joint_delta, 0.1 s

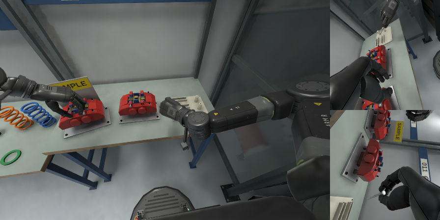R joints 86 45 -110 133 -4 -63 34, 460 -88 184, 82 -21 -53, 33 93 14, 3, tips 15 37 124, 24 56 126, 6 54 125, -10 43 56, -22 42 51. L joints 62 68 -46 102 107 -79 -40, 424 299 239, 1 0 -100, -34 94 -1, 20, tips 15 -29 125, 21 -64 126, 4 -64 125, -12 -65 122, -28 -67 109. Torso joints 335. Base. Head -8 48. Camera 77 -10 604, 65 -9 -75, -14 -99 0

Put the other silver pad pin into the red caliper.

R454434474487387445465497t500508497i499494498m500497499r500501500l501499500 L501500500500500499500499t500500500i500500500m500500501r500500500l500500500 B500500500
